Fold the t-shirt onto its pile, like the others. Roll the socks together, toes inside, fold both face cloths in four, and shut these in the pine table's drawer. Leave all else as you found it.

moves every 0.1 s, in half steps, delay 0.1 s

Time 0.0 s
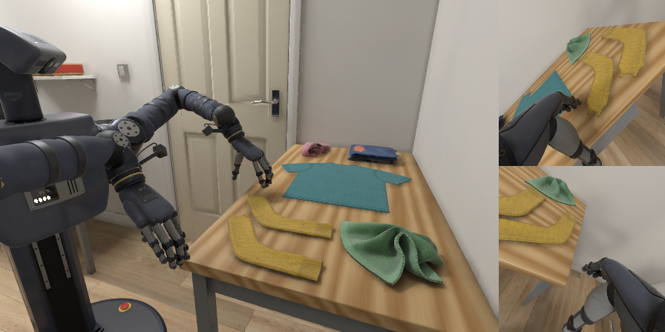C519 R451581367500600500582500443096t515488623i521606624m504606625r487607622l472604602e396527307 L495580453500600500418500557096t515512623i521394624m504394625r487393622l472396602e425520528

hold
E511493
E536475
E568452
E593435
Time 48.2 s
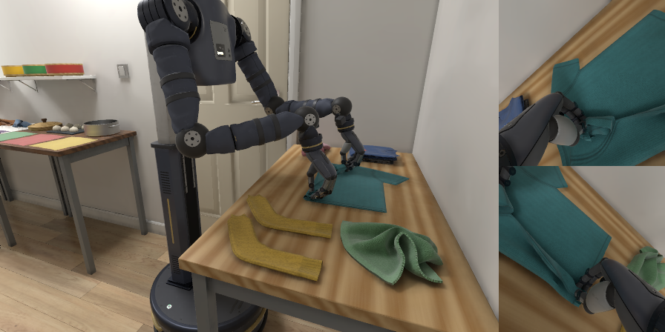C519 R543585438468594513587535465000t517543622i520558626m505558625r488552622l472554609e459540424 L585584493468594513413465535000t515451620i519440625m504445624r488447622l473445609e524535553

hold
L500500500
hold
L496500501
R502500500 L492502503
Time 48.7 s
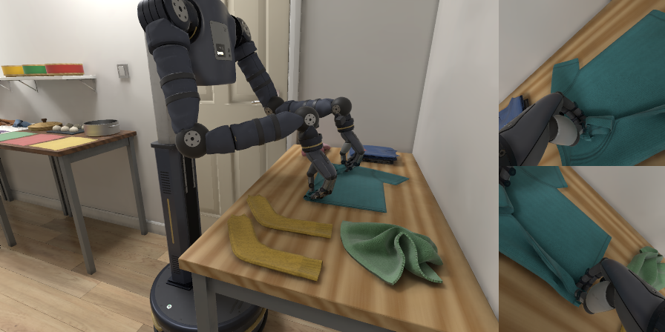C519 R543585438468594513587535465000t517543622i520558626m505558625r488552622l472554609e459540424 L584584492468594513413466535000t515451620i519440625m504445624r488447622l473445609e524535553

R504500499 L491502506
R504500499 L491500506500498500500m501507497
R504498499497500496500t502520491i500484494m500492497r500501500l500501500 L494500503499498496500t503485493i501517494m501506498l500499500
R504498499497500494500t500506498i500493497m499497499r500505500l500505500 L500500500497500494500t501500500i501508497m501501500r500496500l500496500
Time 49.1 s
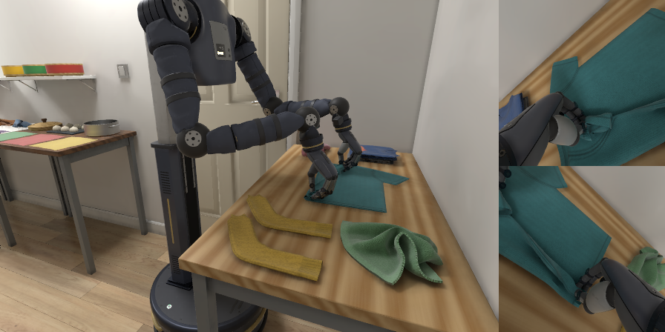C519 R544585438468594513587534465000t517543622i520558626m505558625r488552622l472554609e460540424 L583584493468594513413466535000t515451620i519440625m504445624r488447622l473445609e522535555

R504498499497500492500t499493502i500500499m499501500r500507500l500506500 L504498497497500494500t500512504i501502500m500497501r500493500l500493500
R504498499497500492500t498491502i500501499l500506500 L504498499497500492500t499515505i500501500m500496501
R504498497497500492500t498487502i500505500m500505500r500507500l500507500 L504498499497500492500t499520504i500497499m500493500r500493500l500494500
R502500498497500492500t499492501i500504500m500503500r500503500l501504500 L504498499497500492500t500509502i500498500m500497501r500498500l500498500
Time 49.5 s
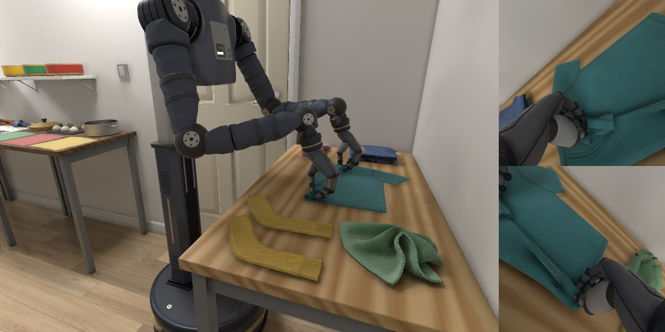C519 R545584438473596510589528464006t516537624i521558625m504559625r488559622l472560609e458540424 L583584493473596511411471536006t515462624i521442626m504441625r488441622l473439609e521536556

R502500500497500492500t500493500i500506500m500505500r500506500l501506500 L504498497497500492500t500507500i500494500m500495500r500495500l500495500
R504498499497500492500t500498500i500503500m500502500r500503500l500503500 L504500497499500492500t500501499i500498500m500498500r500498500l500497500
R504498497499500494500t500496500i500505500m500505500r500506500l500506500 L504498499499500492500t500504500i500494500m500495500r500494500l500494500
R504498497499500494500r500503500l500503500 L504498499497500492500t500501500i500498500m500498500r500498500l500498500
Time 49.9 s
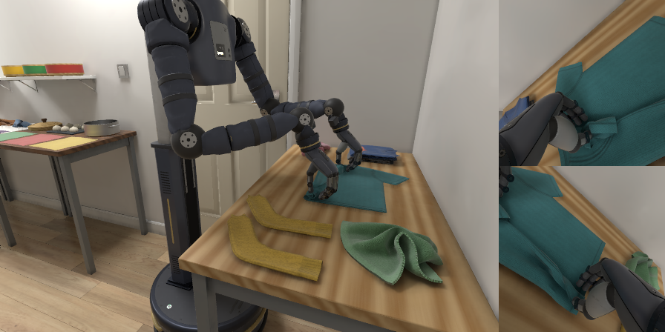C519 R546584437479597508590523463019t515529624i521564625m504564625r488564622l473566609e456540424 L585584493479597509410477536019t515470624i521437625m504437625r488436622l473434609e520537557

R504498499497500492500t500495500i500505500m500506500r500505500l500505500 L504498499497500494500t500506500i500494500m500494500r500494500l500494500
R502498500497500492500t500497500i500502500m500502500r500502500l500502500 L504498497497500494500t500502500i500499500m500498500r500498500l500498500
R504498499497500492500t500494500i500505500m500505500r500505500l500505500 L502498498497500492500t500506500i500494500m500494500r500494500l500494500
R504498497497500492500t500496500r500504500l500504500 L502500498497500492500
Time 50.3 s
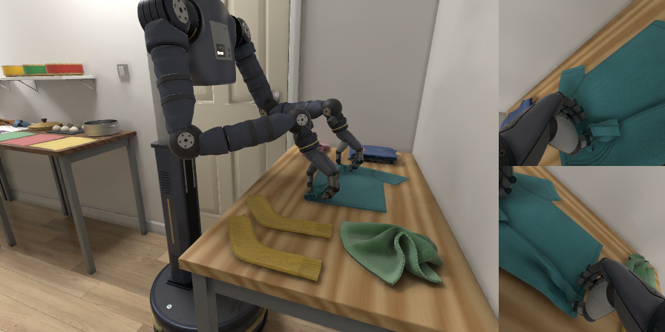C519 R547584437484599506591517463028t515525624i521568625m504569625r487569622l472571609e455541423 L586583492484598507409483536028t515475624i521432625m504432625r488432622l473429609e518537558

R508498497496500490500 L508500497496500490500r500496500
R513500496496500490500 L515498495496500490500t500502500
R517500493496500490500 L519498493496500490500
R519498493496500490500 L519498493496500490500
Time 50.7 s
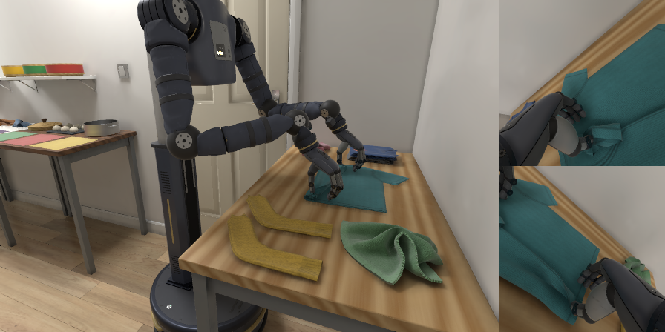C519 R550584436491600503592510463035t515522624i521572625m504572625r487573622l472575609e454541424 L588583491491599504408490537035t515478624i521428625m504428625r488427622l473426609e517538559

R519498493496500490500 L517500493496500490500
R519500493496500489500 L517498493494500489500
R517500493496500489500 L517498491494500489500
R517498493496500490500 L517500493496500490500
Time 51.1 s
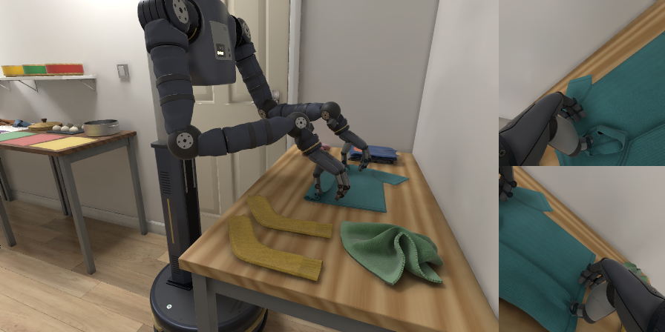C519 R554583434499600500593501463035t515522624i521572625m504572625r487573622l472575609e454541424 L593583489499600500407498537036t515479624i521428625m504428625r488427622l473426609e517538559

R517498493496500490500 L519500493496500490500
R517500493496500490500 L519500493496500489500
R511500496497500492500 L511498496
hold
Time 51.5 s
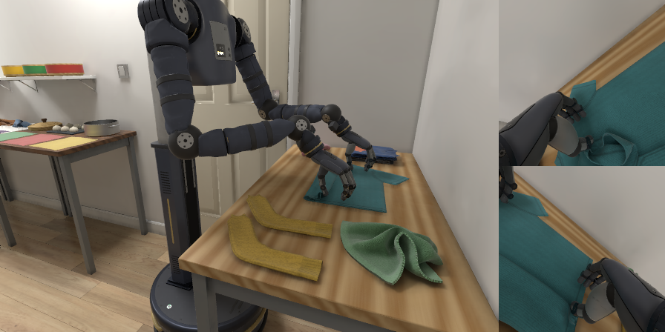C519 R558583432505600498593494463035t515522624i521572625m504572625r487573622l472575609e454541424 L597583488506600498407506537036t515479624i521428625m504428625r488427622l473426609e517538558

hold
hold
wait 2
R519484491500500502500 L519486491
R536470484501500504500 L536470484500500502500
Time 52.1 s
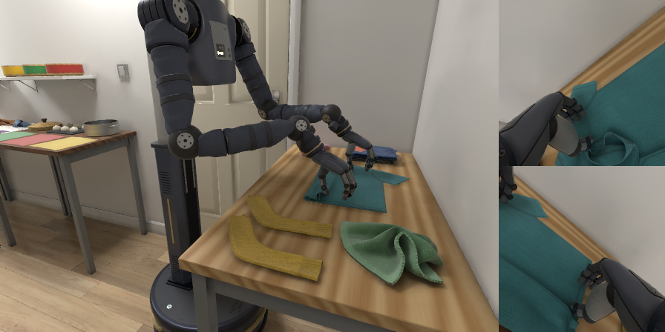C519 R559583432506600497593493463035t515522624i521572625m504572625r487573622l472575609e454541424 L597583488506600498407507537036t515479624i521428625m504428625r488427622l473426609e517538558

R545464480503500504500 L543464478501500504500
R545468480503500504500 L545468478501500506500
R545478480501500504500 L552480473e558464474
R548492482e551480489 L560492472e562458471
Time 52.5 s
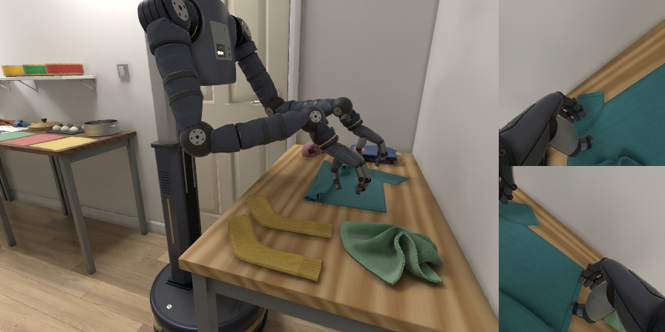C519 R567576429504600499593496463035t515522624i521572625m504572625r487573622l472575609e464538422 L606576484503600498407504537036t515479624i521428625m504428625r488427622l473426609e525534552

R551498479e551472475 L566498471502500500500
R551502479e549470477 L564502469
R540514483 L549512477
R527526489 L532524486
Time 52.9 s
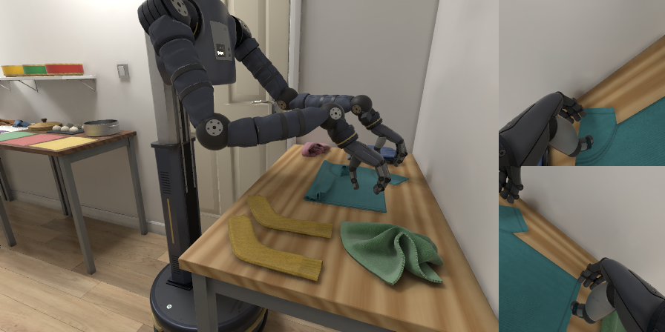C519 R578575424502600498593497463035t515522624i521572625m504572625r487573622l472575609e475533419 L619575477502600499407503537036t515479624i521428625m504428625r488427622l473426609e538524542

R519530493 L523530490
R517526493500500500500 L521528492
R511516496 L513518496
hold
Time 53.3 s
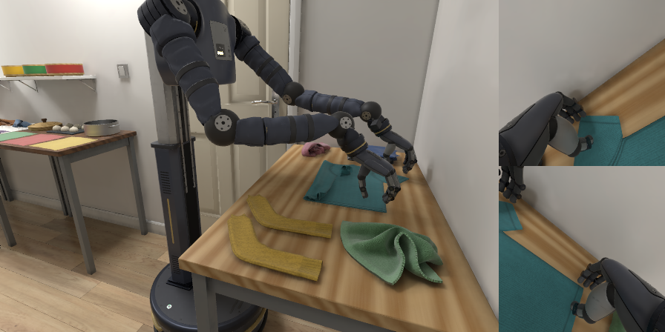C519 R584581422502600499593498463036t515522624i521572625m504572625r487573622l472575609e480531420 L626581475503600499407503537036t515479624i521428625m504428625r488427622l473426609e541519535

L500500500
L500498500
R498500500 L500498500
hold
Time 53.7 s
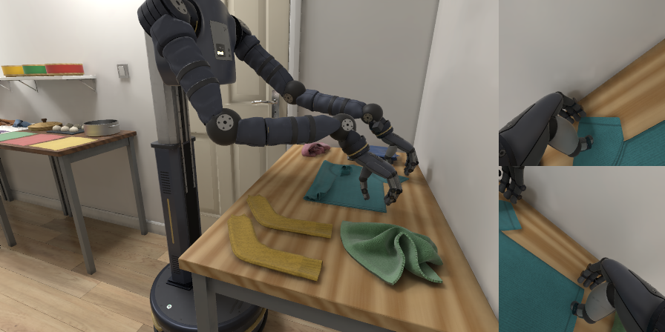C519 R584582422502600499593498463036t515522624i521572625m504572625r487573622l472575609e480531420 L626582474503600499407503537036t515479624i521428625m504428625r488427622l473426609e542518534

hold
R500500500 L479486508500500502500
L458470513501500504500
L450466517501500504500
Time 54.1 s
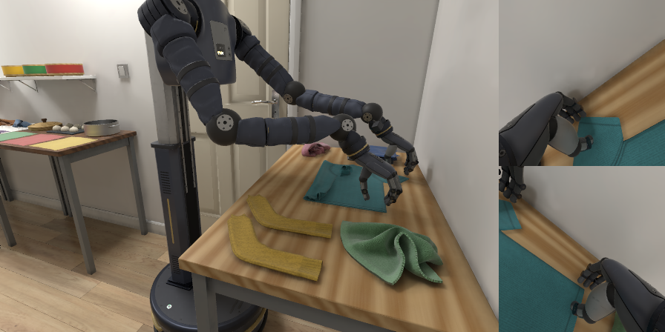C519 R584582422502600499593498463036t515522624i521572625m504572625r487573622l472575609e480531420 L625581474502600499407503537036t515479624i521428625m504428625r488427622l473426609e541520536

L450468517501500504500
L437482521503500508500
L423494525504500510500
L418500528503500508500
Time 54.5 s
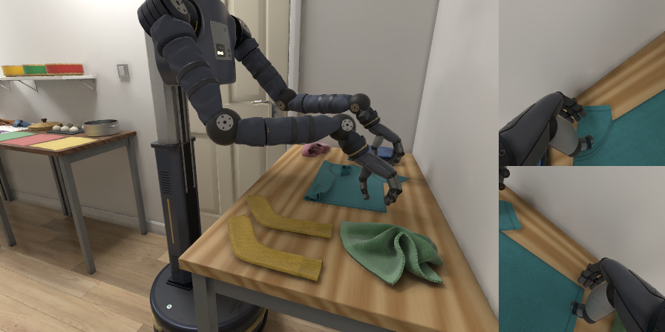C519 R584582422502600499593498463036t515522624i521572625m504572625r487573622l472575609e480531421 L612575479499600500407499537036t515479624i521428625m504428625r488427622l473426609e534527546

L416500529503500508500
L416500529504500510500e463522547
L416500529504500510500
L418502528504500510500
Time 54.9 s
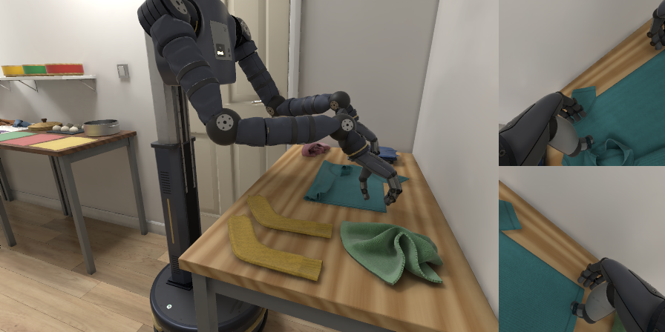C519 R584582422502600499593498463036t515522624i521572625m504572625r487573622l472575609e480531421 L594574485494600502407493537036t515479624i521428625m504428625r488427622l473426609e525534556

L422504528503500508500
L437512523501502506500
L452520516501502504500
L462524513503500504500
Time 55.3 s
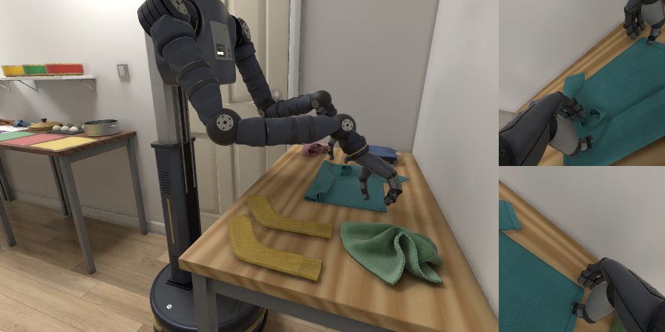C519 R584582422502600499593498463036t515522624i521572625m504572625r487573622l472575609e480531420 L577575491489599504408488537036t515479624i521428625m504428625r488427622l473426609e516538564

R500500498 L466526512
L481524507500500502500
R500500500 L496520503
L504518499
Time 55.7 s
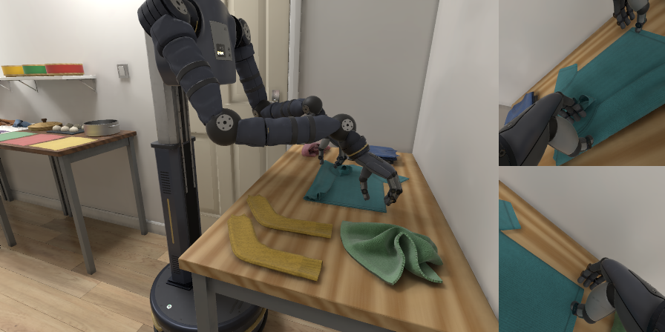C519 R584582422502600499593498463036t515522624i521572625m504572625r487573622l472575609e480531420 L570581493487599505408486537036t515479624i521428625m504428625r488427622l473426609e511539568

R500500500 L506518497
R500500500 L513510494
L519502491
L522498488
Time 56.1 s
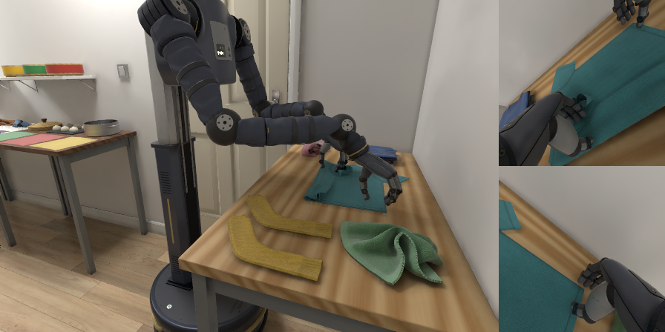C519 R584582422502600499593498463036t515522624i521572625m504572625r487573622l472575609e480531420 L572584493487599505408486537036t515479624i521428625m504428625r488427622l473426609e511539567

L522498488
L523500490
L523500490
L523500490
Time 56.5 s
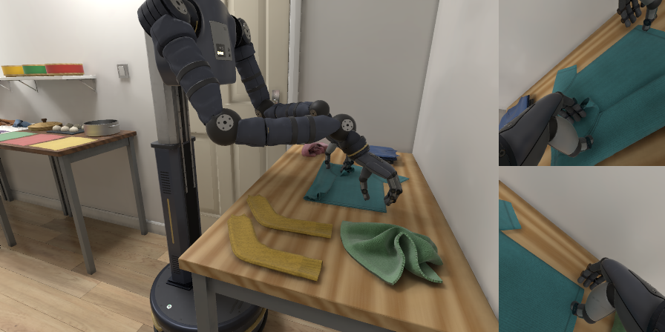C519 R584582422502600499593498463036t515522624i521572625m504572625r487573622l472575609e480531420 L577584490487599505408486537036t515479624i521428625m504428625r488427622l473426609e514538563

L522498488
L522500488
L523500490
L521500490
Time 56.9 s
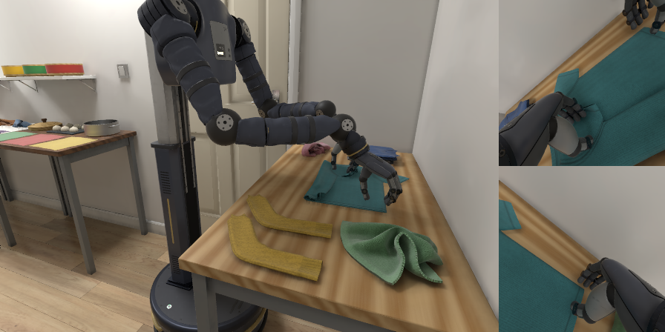C519 R584582422502600499593497463036t515522624i521572625m504572625r487573622l472575609e480531420 L582584488487599505408486537036t515479624i521428625m504428625r488427622l473426609e518537559

L520500488
L522500488
L523500490
L523498490
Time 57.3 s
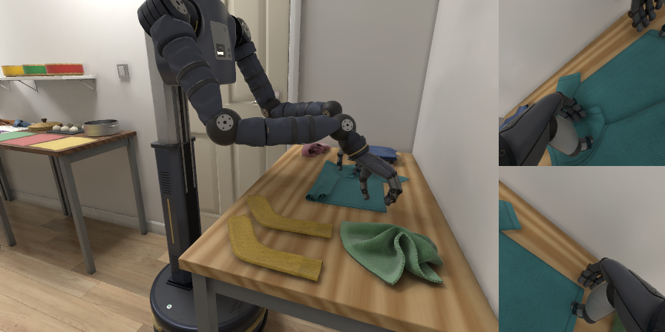C519 R584582422502600499593497463036t515522624i521572625m504572625r487573622l472575609e480531420 L586584485487599505408486537036t515479624i521428625m504428625r488427622l473426609e521536556

L523498490
L529486489499500496500
L531474491497500494500
L533468490497500494500
